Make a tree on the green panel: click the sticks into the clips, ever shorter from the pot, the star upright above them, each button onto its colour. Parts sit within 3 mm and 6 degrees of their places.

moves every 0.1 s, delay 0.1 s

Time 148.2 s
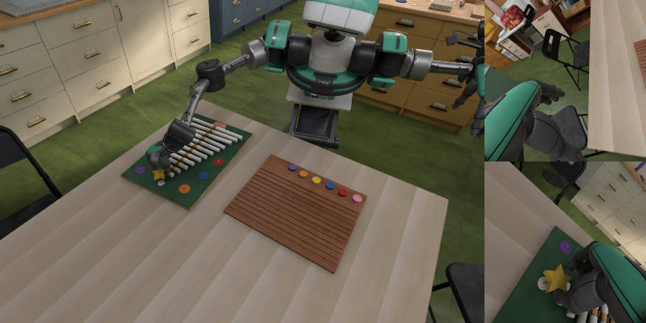C544 R434674420500600500412500547012t516530624i515569626m506545562r490542556l478542551e473625492 L650608411499600500507500600096t515512623i521394624m504394625r487393622l472396602e705610480

R501500499
R500503495501500501500
R501507491501499501500
R501511492
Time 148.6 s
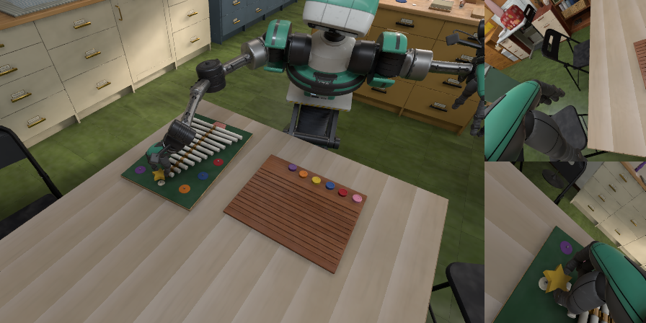C544 R434675419500600500412499547012t516530624i515569626m506545562r490542556l478542551e474626490 L650608411499600500507500600096t515512623i521394624m504394625r487393622l472396602e705610480

R500512497
R499510501
R500507502
R500505502
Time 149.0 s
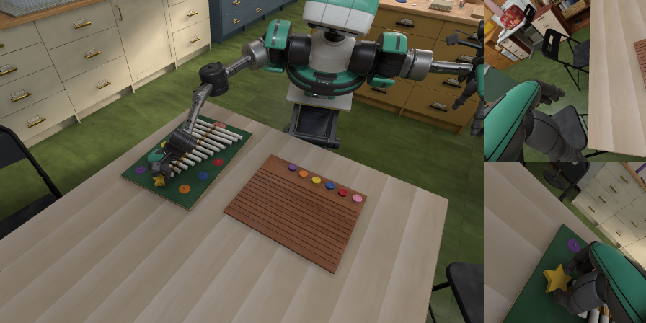C544 R434680417499600501411499547012t516530624i515569626m506545562r490542556l478542551e476627488 L650608411499600500507500600096t515512623i521394624m504394625r487393622l472396602e705610480

R500504500
hold
hold
hold
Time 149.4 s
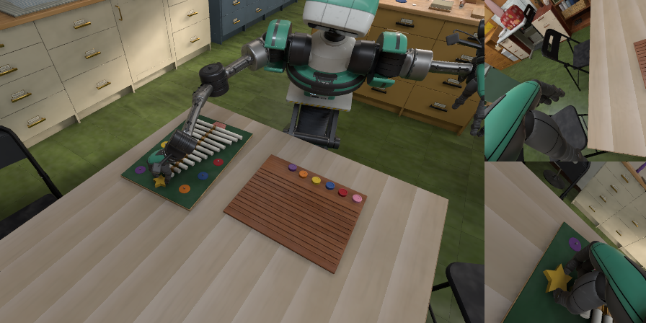C544 R434681417499600501412499547012t516530624i515569626m506545562r490542556l478542551e476628488 L650608411499600500507500600096t515512623i521394624m504394625r487393622l472396602e705610480

Rt500506499i501493499
Rt501500500i500500501
Rt500499500i500501500
Rt500498500i500501500
Rt500498500i500502499
Rt500497500i500502500
Rt499493500i500505500m500499504r500500503l500499502
